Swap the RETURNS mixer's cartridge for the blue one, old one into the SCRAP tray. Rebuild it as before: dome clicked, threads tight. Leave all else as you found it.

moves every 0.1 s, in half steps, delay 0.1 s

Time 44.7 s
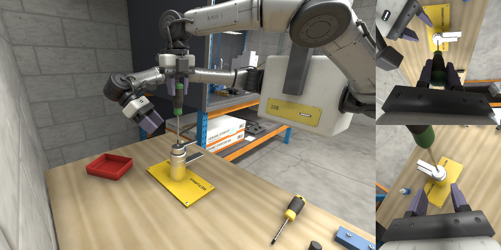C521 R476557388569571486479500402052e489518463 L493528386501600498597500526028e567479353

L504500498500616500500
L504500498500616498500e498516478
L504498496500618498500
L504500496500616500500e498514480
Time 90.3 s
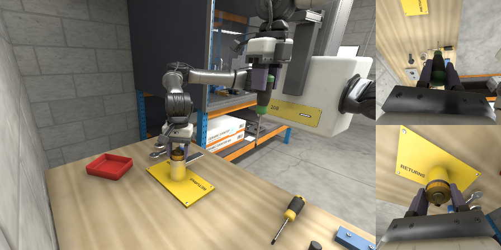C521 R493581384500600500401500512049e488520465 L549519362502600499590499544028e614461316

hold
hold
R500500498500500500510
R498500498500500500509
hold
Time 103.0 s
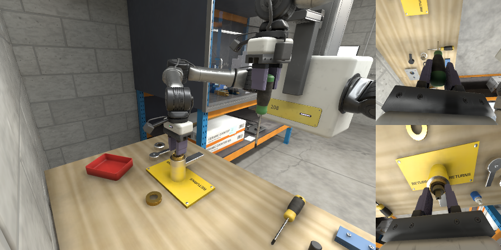C521 R493577384500600500434500575030e489516465 L549519362502600499590499544028e614460316

hold
hold
hold
hold
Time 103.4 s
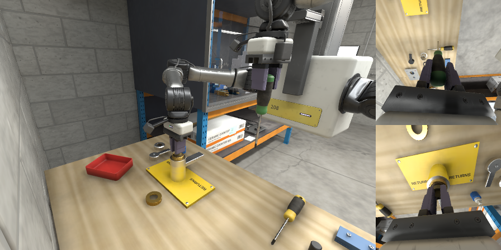C521 R493577384500600500434500575010e489516465 L549519362502600499590499544028e614460316

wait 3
R500492500
R500482500
R500468500
R498454500
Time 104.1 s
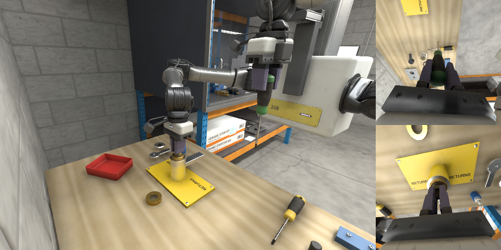C521 R493576384499600500434500575009e489516465 L549519362502600499590499544028e615460316

R498446498
R492446499500502500500
R465456505500510500500e503474510
R430468516500518500500
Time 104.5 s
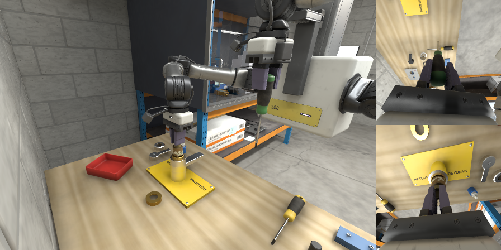C521 R490566384500600500436500577009e489511466 L549518362502600499590499544028e615460317

R400492526500522500500
R381506530500522500500
R373516532500522500500
R371518529500522500500
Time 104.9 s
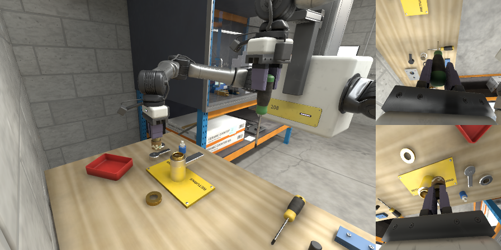C521 R467566390500600500449501586009e489513469 L549519362502600499590499544028e614460316

R371526529502522502500
R375534530502522502500
R383548528500522502500
R398560526500520502500
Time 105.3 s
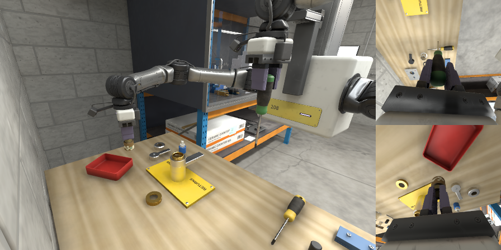C521 R441573397501600500464501593009e489520463 L549519362502600499590499544028e614460316

R428566518500516502500
R461562509500512502500
R486540503
R496516500
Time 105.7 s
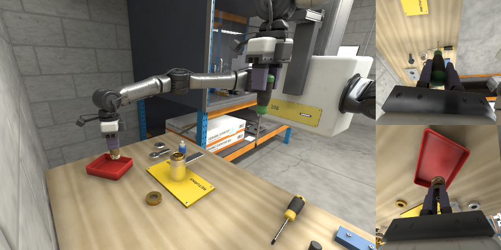C521 R431584399500600500472500596009e489528456 L549519362502600499590499544028e614460317

hold
hold
hold
hold
R498518500
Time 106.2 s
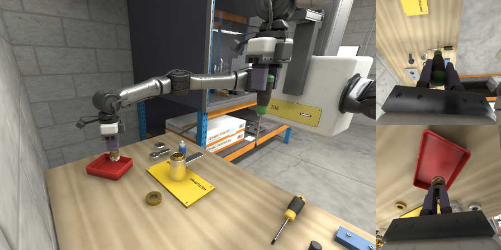C521 R431584399500600500472500596009e489528455 L549519362502600499590499544028e614460316

R498534500
R500540500
R500534500
R500528500
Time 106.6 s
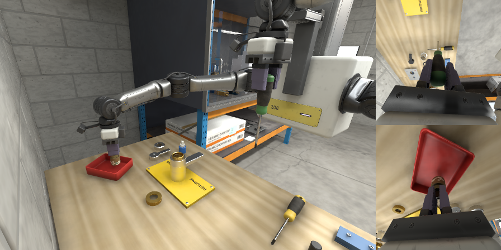C521 R431591399500600500472500596009e490532454 L549519362502600499590499544028e614460316

R500518500
R500508500
hold
hold
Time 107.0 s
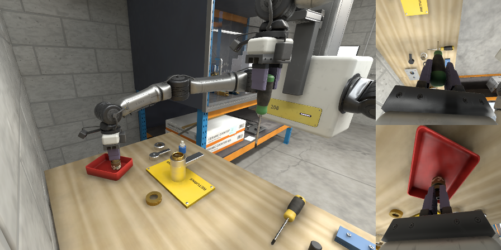C521 R431594399500600500472500596009e490533454 L549519362502600499590499544028e614460316

R500500500500500500521
hold
hold
hold
hold
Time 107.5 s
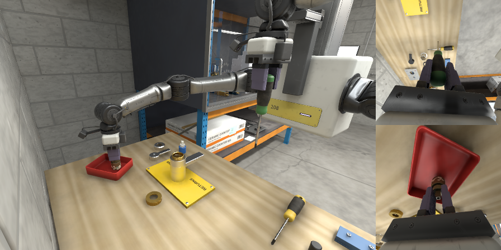C521 R431594399500600500472500596025e490533454 L549519362502600499590499544028e614460316

hold
hold
hold
R500482500
R504464500
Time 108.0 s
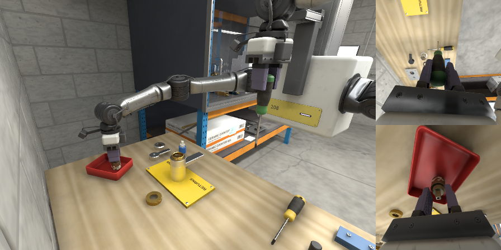C521 R431593399500600500472500596030e490533454 L549519362502600499590499544028e614460316

R521462512
R548476528502498500500e485464579
R575488544502496500500e489462603
R592490550500496498500
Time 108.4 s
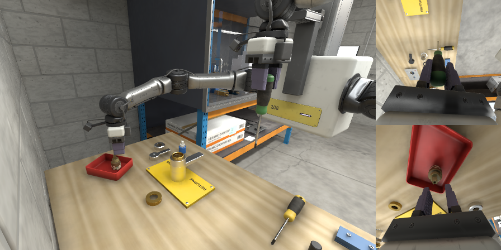C521 R439587404499600501471499596030e488526468 L549519362502600499590499544028e615460316

R602494555498496498500
R606496557500496498500
R607498559500496498500
R606498557500496498500
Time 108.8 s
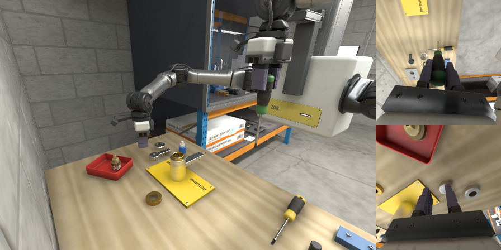C521 R458586414499600500469500595030e488522485 L549519362502600499590499544028e615460316

R606502557e519490580
R606502557500496500500
R604504555
R596506550500496498500
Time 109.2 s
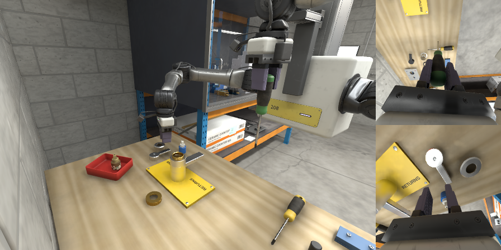C521 R483587427499600500466500594030e494521506 L549519362502600499590499544028e615460316

R577508541
R558510531500496498500
R533508519
hold
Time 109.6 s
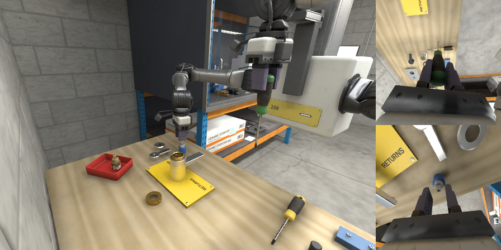C521 R495588434500600500464500593030e497523514 L549519362502600499590499544028e615460316

hold
hold
hold
hold
R498514498500502500500
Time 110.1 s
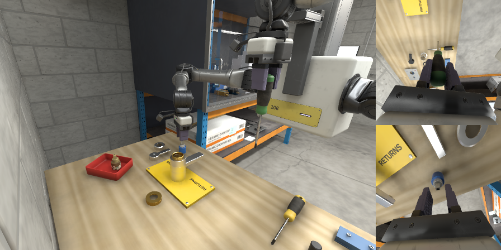C521 R496588434500600500464500593030e497523514 L549519362502600499590499544028e615460317

R498528498500504500500
R500536498e495506488
R500530500e497506492
R498518500
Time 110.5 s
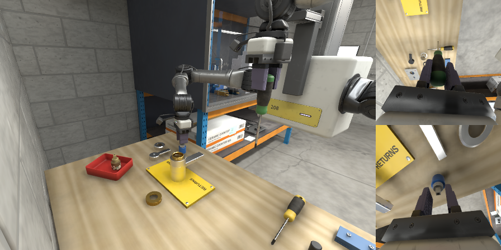C521 R495594434500600500465500594030e496524512 L549519362502600499590499544028e614460317

hold
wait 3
R500500500500500500470
hold
hold
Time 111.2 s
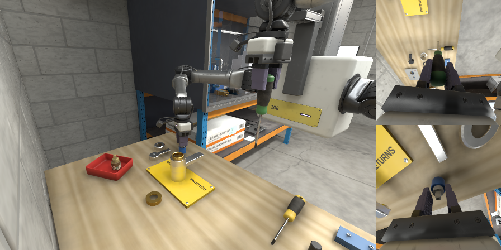C521 R495595434500600500465500594030e496525512 L549519362502600499590499544028e615460317

hold
hold
hold
hold
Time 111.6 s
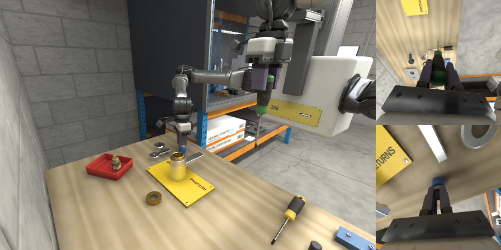C521 R495595434500600500465500594010e496525512 L549519362502600499590499544028e615460317

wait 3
R500486500
R500468500
R499448494500498500500
R499434486500496500500
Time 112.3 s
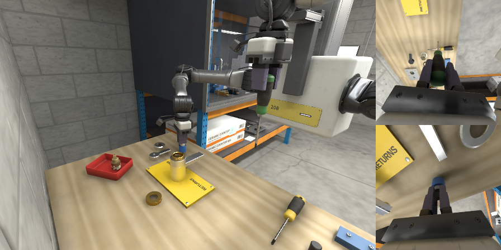C521 R495591434500600500465500594009e496523513 L549519362502600499590499544028e615460317

R497420462502490500500
R497414436502484500500e481452444
R496424409500482500500
R495442397500482500500
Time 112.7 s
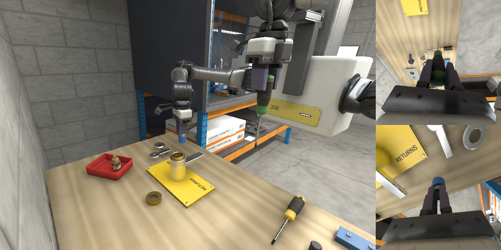C521 R495575424500600500457500590009e493514502 L549519362502600499590499544028e615460317

R495460389500480500500
R496470385500480500500
R496482385500480500500
R495490393498480500500e497490395
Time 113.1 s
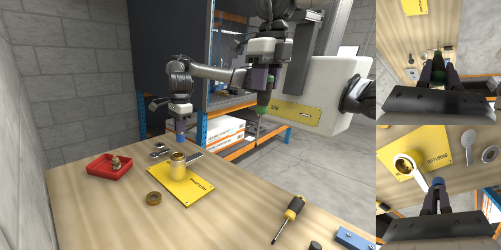C521 R494566401500600501445499584009e489511478 L549519362502600499590499544028e614460317

R495502413498480500500
R497508438498484502500
R499510468500490502500
hold
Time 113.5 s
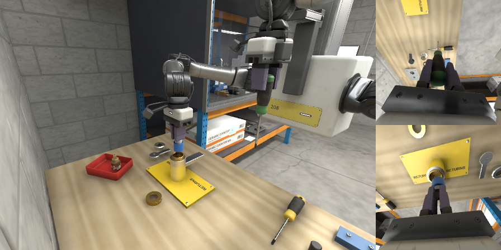C521 R493567384500600500435500576009e489511465 L549519362502600499590499544028e614460317

hold
hold
hold
hold
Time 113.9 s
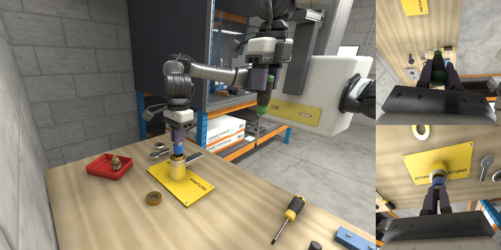C521 R493567384500600500434500575009e489511465 L549519362502600499590499544028e614460316

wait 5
R498500502
hold
hold
hold
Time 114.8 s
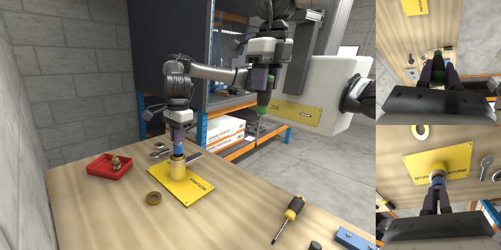C521 R493567384500600500434499575009e489511465 L549519362502600499590499544028e614460316

R498502500
R498506502
R498516502
R500524500
R500530500
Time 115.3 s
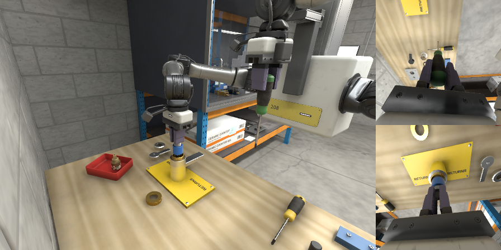C521 R492569384500600501434499575009e489513465 L549519362502600499590499544028e614460316

R500528500
R500520502
hold
hold
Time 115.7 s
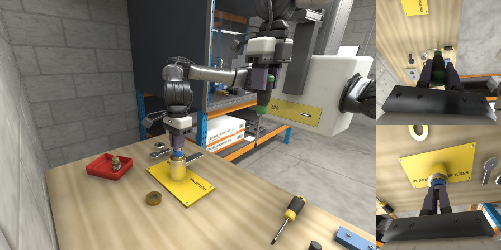C521 R492573384500600500434500575009e489514465 L549519362502600499590499544028e614460316

hold
R502522502
R502536504
R503538506
R503530506
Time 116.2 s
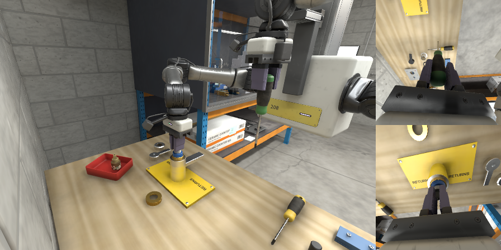C521 R492576384500600500434500575009e489516465 L549519362502600499590499544028e614460316

R503526508
R503528508
hold
hold
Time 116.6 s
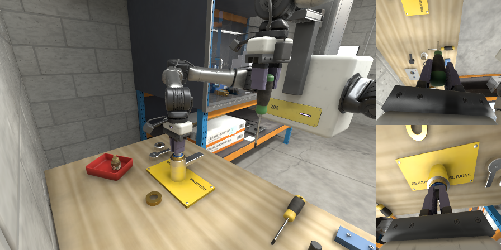C521 R493577384500600500434500576009e489517465 L549518362502600499590499544028e614460316

R503522506
R502514504
R500506502
R498498502
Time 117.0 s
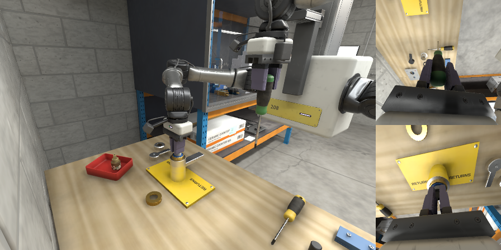C521 R493577384500600500434500576009e489517465 L549519362502600499590499544028e614460316

hold
R498496500
hold
hold
R498498502500500500521
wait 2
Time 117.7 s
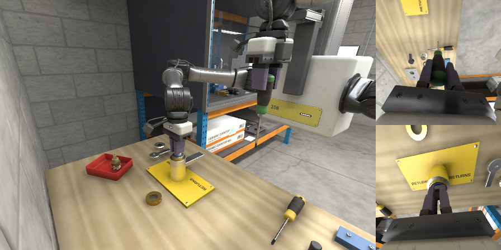C521 R493577384500600500434500575009e489517465 L549519362502600499590499544028e615460316

hold
hold
hold
R500500498
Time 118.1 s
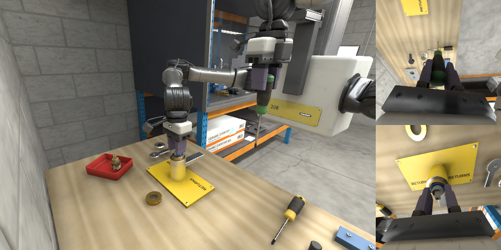C521 R492577384500600500434500576030e489517465 L549519362502600499590499544028e614460316

hold
hold
hold
R500484500500500500536
R498468496500502500500
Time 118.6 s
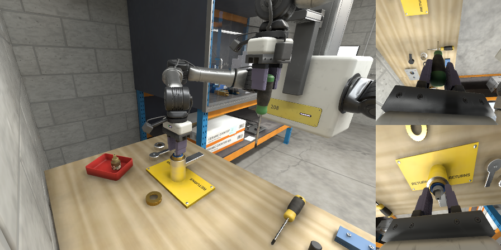C521 R492576384500600500434500575030e489516465 L549519362502600499590499544028e614460316

R484468479500514500500e505478482
R468486455500526500500
R453510432500534500500
R447532419500536500500
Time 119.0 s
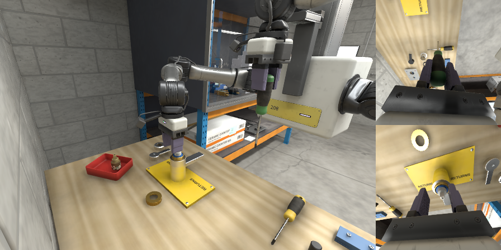C521 R486573376500600500447500585053e490515456 L549519362502600499590499544028e615461317

R446558421500534500500
R454578430500530500500
R466592449500524502500
R477596468500518502500
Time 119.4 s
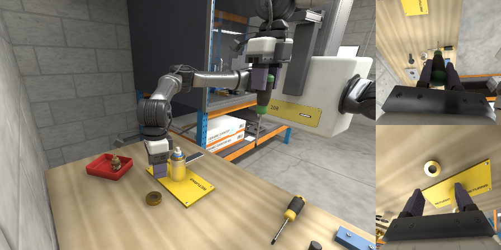C521 R477587361501600500467500594066e494525439 L549519362502600499590499544028e615461317

R487584485500510502500
R495566494500506502500
R498536498
hold
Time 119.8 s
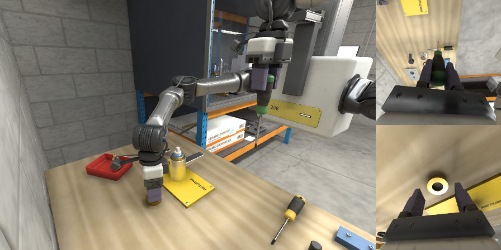C521 R475601359500600501472499596066e496533435 L549519362502600499590499544028e615461317

R498500500498500500500
hold
hold
hold
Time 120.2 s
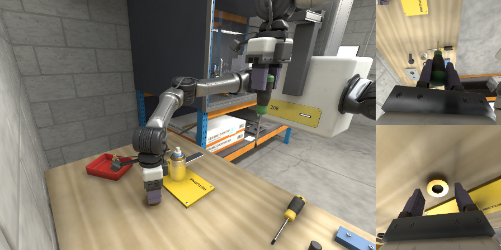C521 R475601359500600500472500596066e496534435 L549519362502600499590499544028e615461317

R500526500
R498546500
R500538500
R500512498
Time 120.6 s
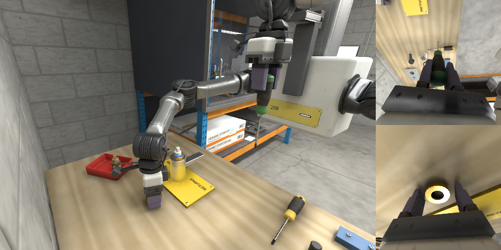C521 R475607359500600500472500596066e497537434 L549519362502600499590499544028e615461317

hold
hold
hold
hold
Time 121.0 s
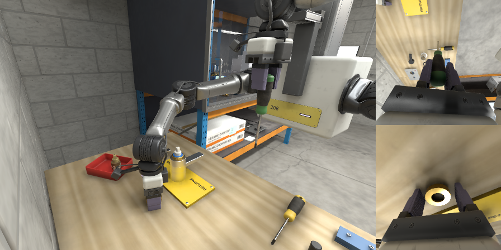C521 R475607359500600500472500596066e497537434 L549519362502600499590499544028e615461317

hold
R500500500500500500460
R500500500500500500460
R500500500500500500460
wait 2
R500500500500500500460
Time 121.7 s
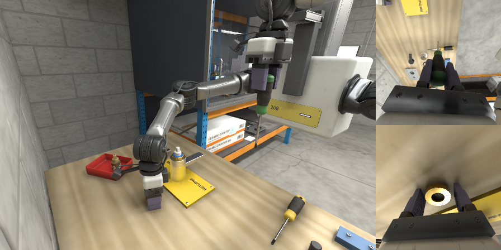C521 R475607359500600500472500596058e497537434 L549519362502600499590499544028e615461317

R500500502500500500460
R500500502500500500490
R500500500500500500490
R500500500500500500490
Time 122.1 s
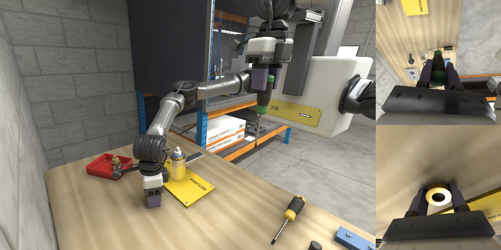C521 R475607359500600500472500596049e497537434 L549519362502600499590499544028e615461317

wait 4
R500486500
R500468500
R500440502500492500500
R503418506500482500500e489446517
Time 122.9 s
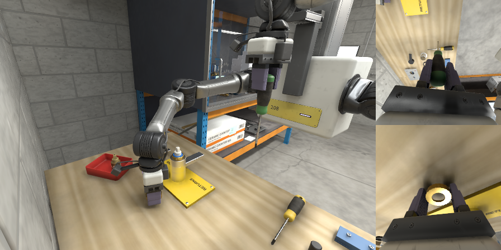C521 R475601359500600500470500596049e496534436 L549519362502600499590499544028e615461317

R514394521500464500500
R527384538502448500500
R543394560502430498500
R556414575502414498500
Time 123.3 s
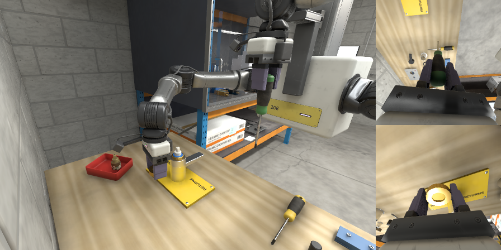C521 R480579367499600500439500579049e492519446 L549519362502600499590499544028e615461316

R559444581500408498500
R556470577500410498500
R543492558500424498500e493488558
R527504536502444500500e495498532
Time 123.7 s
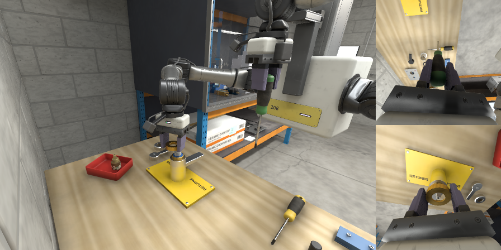C521 R491571382500600500404500529049e489514463 L549519362502600499590499544028e615461317

R513508515502470500500e499500514
R504504504e500500504
R500502500500498498500
R500498500
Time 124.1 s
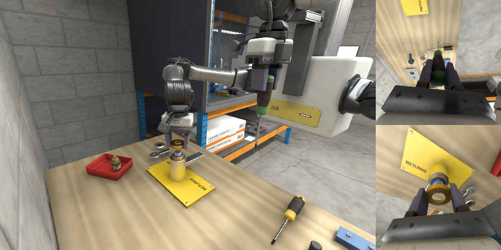C521 R493571384500600500401500516049e489515465 L549518362502600499590499544028e615460317

R500500500500500500500
hold
hold
hold
R500504500
